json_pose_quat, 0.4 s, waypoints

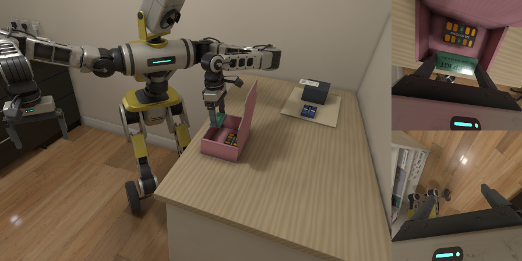R 376 -444 153, 0 0 -100, 0 -100 0, 110. L 383 127 103, 13 12 -98, 70 -72 0, 87. Base. Camera 1097 -290 600, -75 34 -56, 40 92 2
{"right": {"position": [0.376, -0.444, 0.153], "rotation": [0.000, 1.000, 0.000, 0.000], "gripper": 0.110}, "left": {"position": [0.383, 0.127, 0.103], "rotation": [0.032, -0.923, -0.374, -0.081], "gripper": 0.087}, "base": [0.000, 0.000, 0.000]}

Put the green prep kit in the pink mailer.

{"right": {"position": [0.376, -0.445, 0.153]}, "left": {"position": [0.387, 0.131, 0.076], "rotation": [0.034, -0.923, -0.374, -0.081], "gripper": 0.077}}
